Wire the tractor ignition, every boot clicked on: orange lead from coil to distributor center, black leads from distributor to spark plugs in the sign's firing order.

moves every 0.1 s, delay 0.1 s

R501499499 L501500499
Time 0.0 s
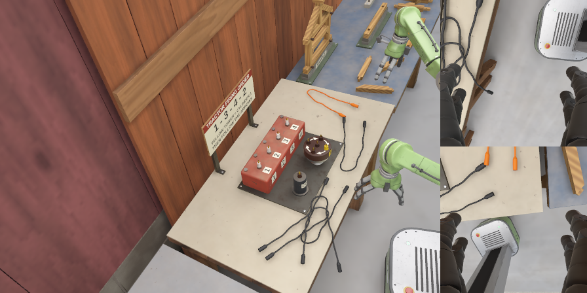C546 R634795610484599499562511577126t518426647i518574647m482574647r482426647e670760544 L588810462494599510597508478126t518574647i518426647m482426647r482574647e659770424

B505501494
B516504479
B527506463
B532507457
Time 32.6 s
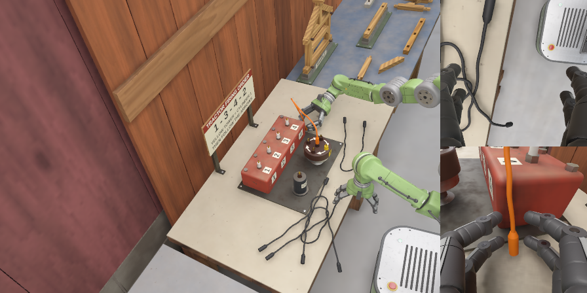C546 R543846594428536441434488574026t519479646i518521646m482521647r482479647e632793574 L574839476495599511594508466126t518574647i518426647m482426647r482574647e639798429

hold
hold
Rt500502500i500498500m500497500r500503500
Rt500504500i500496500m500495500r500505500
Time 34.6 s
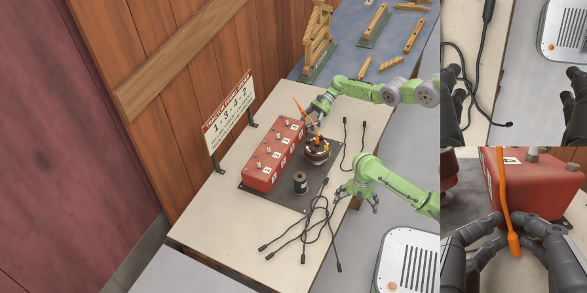C546 R543846594427536442434488574007t519480647i518503647m482515647r482485647e632793574 L574839476495599511594508466126t518574647i518426647m482426647r482574647e639798429

Rt500522490i500473481m500470484r500531484
Rt500528485i500464472m500461474r500540474
Rt500527486m500463476
Rr500539475
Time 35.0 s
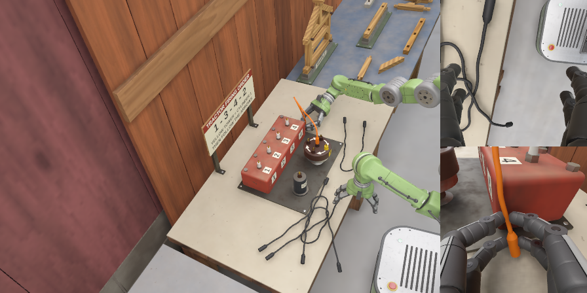C546 R543846594427536442434488574002t519484645i518502645m482511645r482487646e632793574 L574839476495599511594508466126t518574647i518426647m482426647r482574647e639798429

hold
hold
R508491495501501501500
R517483490501501502500
R526479481500502504500
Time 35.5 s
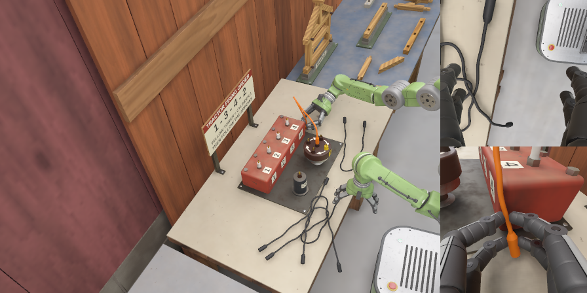C546 R545844593427537443435487575002t519484645i518502645m482511645r482487646e634796572 L574839476495599510594508466126t518574647i518426647m482426647r482574647e639798429

R532477475500503507500
R535478469499503509500
R535479466498502510500
R534480463498502510500
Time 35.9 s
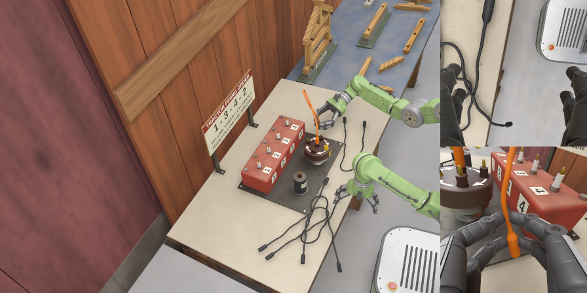C546 R558834582421529447440481578002t519484645i518502645m482511645r482487646e649808555 L574839476495599511594508466126t518574647i518426647m482426647r482574647e639798429

R532480461498501510500
R528480459496500509500
R525480457495500509500
R520480455494499509500
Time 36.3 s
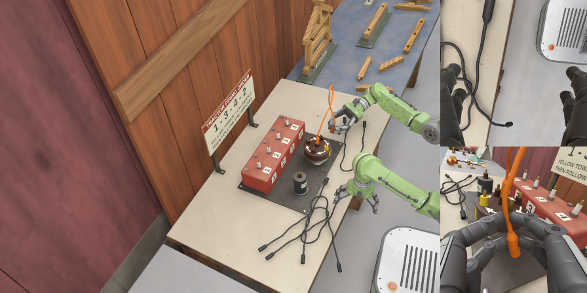C546 R570826564416517448446476580002t519484645i518502645m482511645r482487646e664814535 L574839476495599510594508466126t518574647i518426647m482426647r482574647e639798429

R514480453493498508500
R506480452492498507500
R497482452491499506500
R487484454490499503500
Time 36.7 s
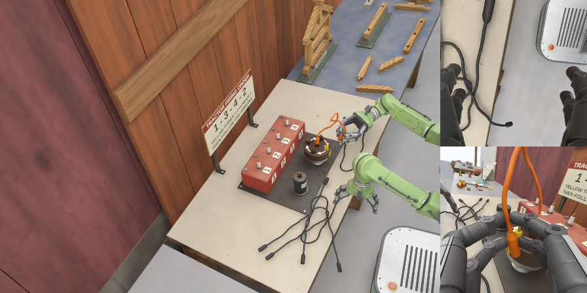C546 R573817544415503447447478582002t519484645i518502645m482511645r482487646e675814519 L574839476495599511594508466126t518574647i518426647m482426647r482574647e639798429

R478485457489500500500
R470487462490502498500
R464490466490503495500
R458492470491505492500
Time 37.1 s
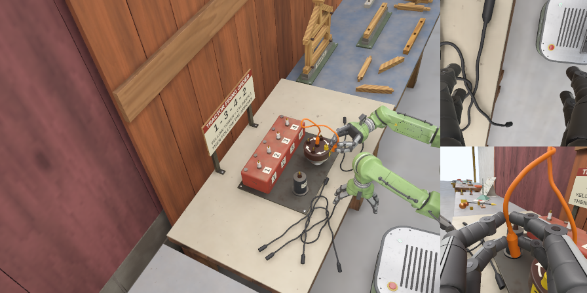C546 R562810526414495448449491585002t519484645i518502645m482511645r482487646e681813518 L574839476495599511594508466126t518574647i518426647m482426647r482574647e639798429

R456494475492507491500
R456496478492508490500
R457497481493507489500
R461498483496505493500
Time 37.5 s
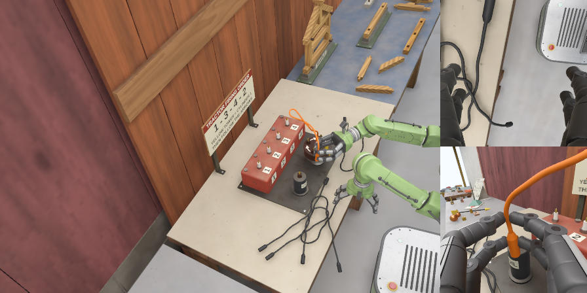C546 R542809516410501457457510590002t519484645i518502645m482511645r482487646e675812524 L574839476495599511594508466126t518574647i518426647m482426647r482574647e639798429

R465501484499503497500
R471502486
R478501489
R488500494
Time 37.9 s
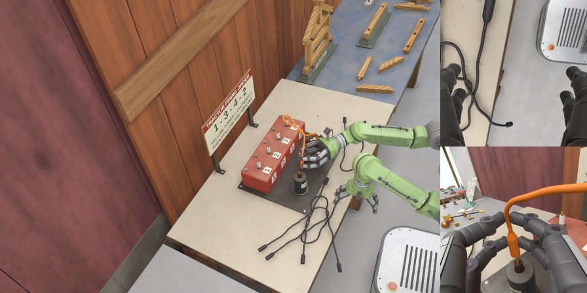C546 R527809510408504460461514591002t519484645i518502645m482511645r482487646e662811526 L574839476495599511594508466126t518574647i518426647m482426647r482574647e639798429

hold
hold
hold
hold
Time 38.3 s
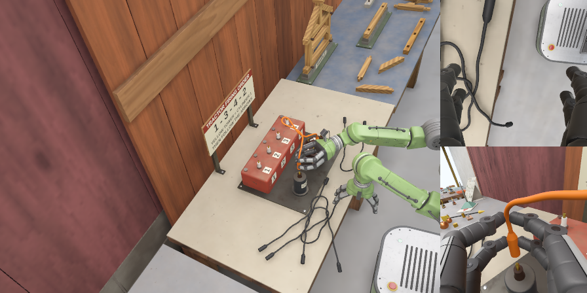C546 R525809510408504460461514591002t519484645i518502645m482511645r482487646e659811526 L574839476495599511594508466126t518574647i518426647m482426647r482574647e639798429

hold
R500500500
hold
R501500500
hold
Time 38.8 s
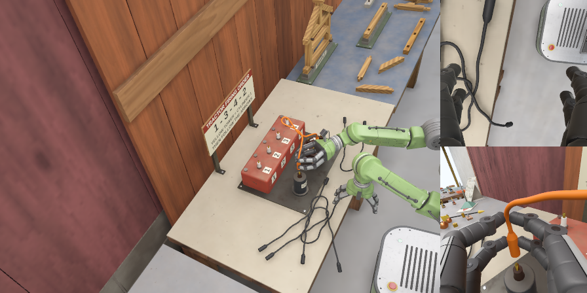C546 R525810510408504460461514591002t519484645i518502645m482511645r482487646e659811526 L574839476495599511594508466126t518574647i518426647m482426647r482574647e639798429

hold
R497493491500496500500
R492487482500493500500
R488482475500490500500
R487480470500488500500
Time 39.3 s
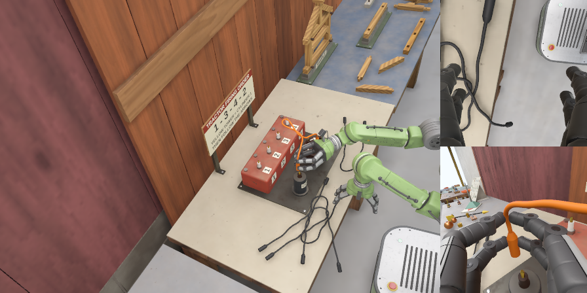C546 R523807506411504455456514589002t519484645i518502645m482511645r482487646e656810526 L574839476495599511594508466126t518574647i518426647m482426647r482574647e639798429

R487479469500487500500
R487480470500488500500
R489482475500490500500
R492485480501492500500
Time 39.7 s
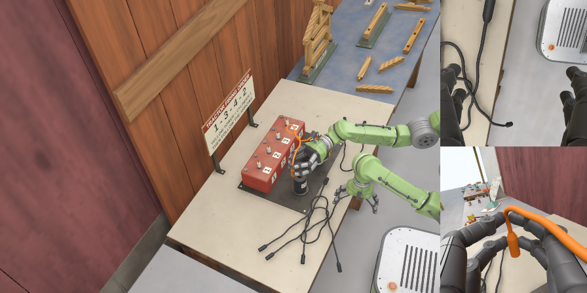C546 R517798493420504440441514579002t518484645i518502645m482511645r482487646e643806526 L574839476495599511594508466126t518574647i518426647m482426647r482574647e639798429

R496491488501495500500
hold
hold
hold
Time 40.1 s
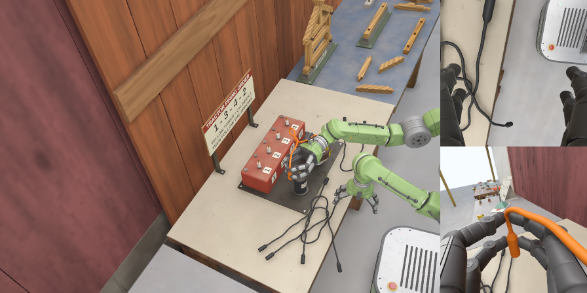C546 R514795487425504434435514575002t518484645i518502645m482511645r482487646e638804526 L574839476495599511594508466126t518574647i518426647m482426647r482574647e639798429

R506504510500503500500
R511510521500506500500
R515516528501509500500
R516520533501510500500
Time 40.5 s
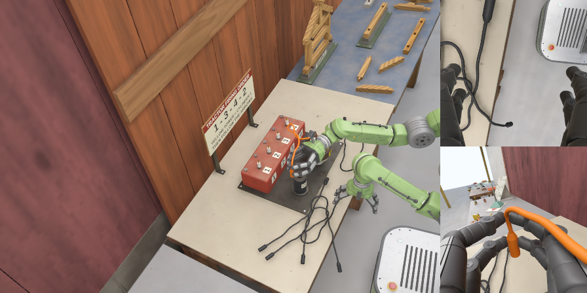C546 R517798493421504439440514579002t518484645i518502645m482511645r482487646e642805526 L574839476495599511594508466126t518574647i518426647m482426647r482574647e639798429

R516523531500509500500
R514524528500508500500
R510521522500506500500
R508517515500504500500
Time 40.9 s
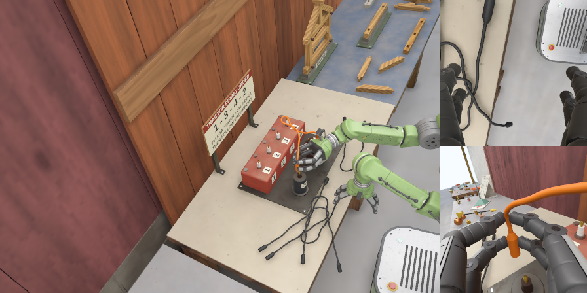C546 R524808507414505450451514586002t518484645i518502645m482511645r482487646e653810527 L574839476495599511594508466126t518574647i518426647m482426647r482574647e639798429

R504509508
R502503502500501500500
hold
hold
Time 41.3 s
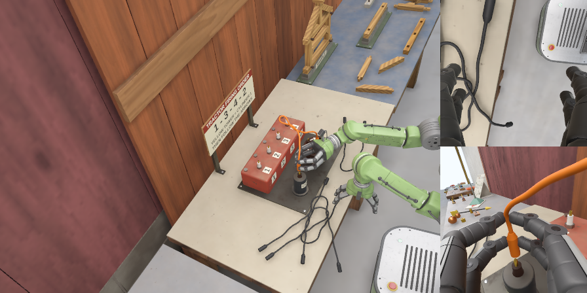C546 R525812510412505452453514587002t518484645i518502645m482511645r482487646e656811527 L574839476495599511594508466126t518574647i518426647m482426647r482574647e639798429

hold
hold
R501501499
R502503498
R502505498
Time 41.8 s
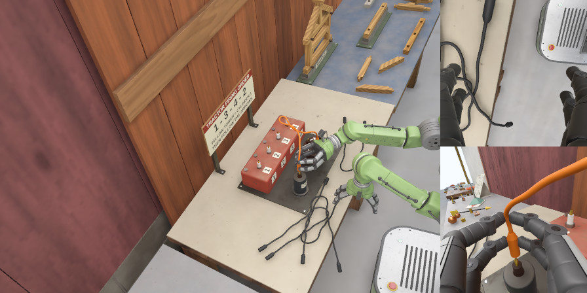C546 R525812510412505452453514587002t518484645i518502645m482511645r482487646e656811527 L574839476495599511594508466126t518574647i518426647m482426647r482574647e639798429

R501506499
R501507500
R501508500
R501508500
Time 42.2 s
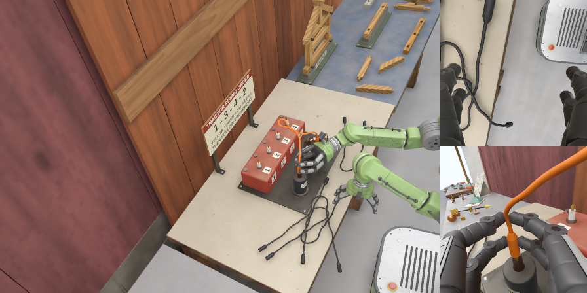C546 R525815509412505452453514587002t518484645i518502645m482511645r482487646e657812527 L574839476495599511594508466126t518574647i518426647m482426647r482574647e639798429

R501511500
R501513499
R501515499
R501517499
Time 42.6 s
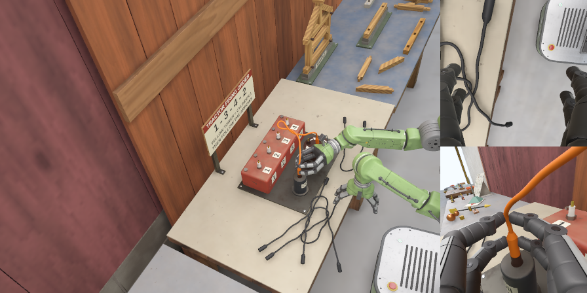C546 R525818509412503452453514587002t518484645i518502645m482511645r482487646e656813527 L574838476495599511594508466126t518574647i518426647m482426647r482574647e639798429

R501520499
R500521499
R500519499
R500513499
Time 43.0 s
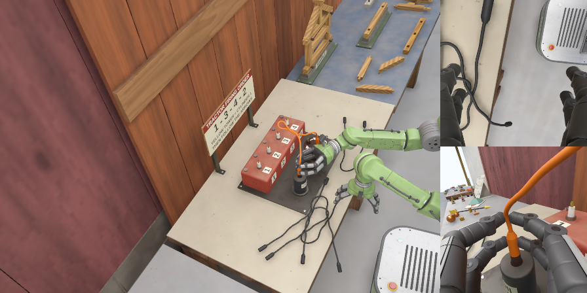C546 R525818510412502453453513587002t518484645i518502645m482511645r482486646e656813527 L574838476495599511594508466126t518574647i518426647m482426647r482574647e639798429

R500505498
R500501498
R500498499
R501497499
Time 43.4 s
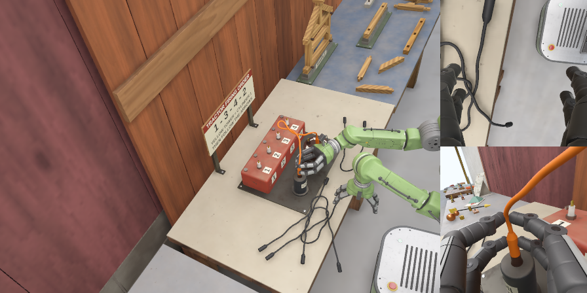C546 R525818510412504452453514587002t518484645i518502645m482511645r482487646e656813527 L574839476495599511594508466126t518574647i518426647m482426647r482574647e639798429

hold
hold
hold
Rt500524488i500468477m500467480r500536478 L492495498497503502500t500494500i500506500m500506500r500494500
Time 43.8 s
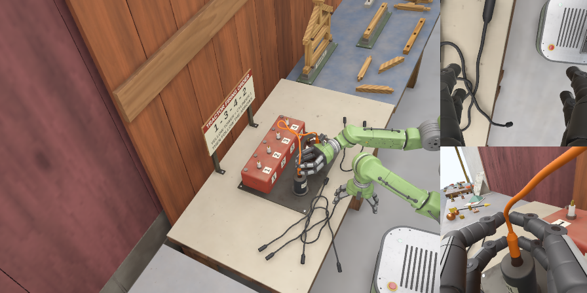C546 R525818509412505452453514587002t518484645i518502645m482511645r482487646e657813527 L574839476495599511594508466126t518574647i518426647m482426647r482574647e639798429

R501498499t500514495i500486490m500482491r500521490 L483492496494507505500t500489500i500511500m500511500r500489500
R501500499t500501500i500509500m500501500r500501499 L480492496492510507500t500489500i500512500m500512500r500488500
R501502499t500497501i500517501m500508501r500494500 L481493497490512508500t500491500i500511500m500511500r500489500
Rt500495501i500518501m500509501r500493500 L482493497489513508500t500493500i500511500m500511500r500489500
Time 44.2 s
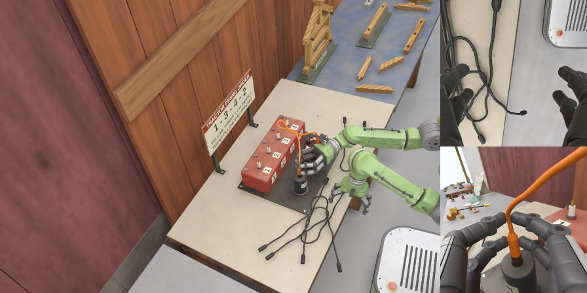C546 R525817509412505452453514587004t518485645i518506645m482513646r482486646e657813527 L566836475488599502588511454109t518563647i518438647m482438647r482562647e635796432

Ri500514502m500508501r500493501 L483494498489513508500t500495500i500511500m500511500r500489500
R501501500t500498501i500505501m500503501r500497501 L483495498489513508500t500495500i500511500m500511500r500489500
L483495497489512509500t500494500i500511500m500511500r500489500
R503499501i500499500m500499500r500501500 L481494497490512509500t500492500i500511500m500511500r500489500e495504504
